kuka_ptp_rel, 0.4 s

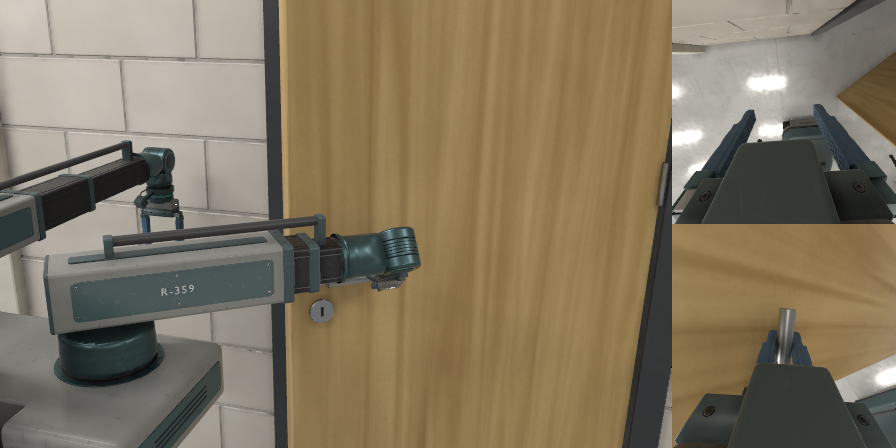R joints 54 22 22 57 -78 -1, 501 -451 1041, 78 33 -53, -43 -33 -84, 19. L joints 0 146 196 0 -90 0, 794 169 929, 0 0 -100, 0 -100 0, 80. Torso joints 679. Camera -704 -718 1540, 92 26 -30, 28 -96 0

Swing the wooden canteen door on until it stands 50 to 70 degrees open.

R: PTP_REL {A1 11.20, A2 19.5, A3 19.5, A4 0.64, A5 -12.97, A6 -9.66}
R: GRIP(0.0)
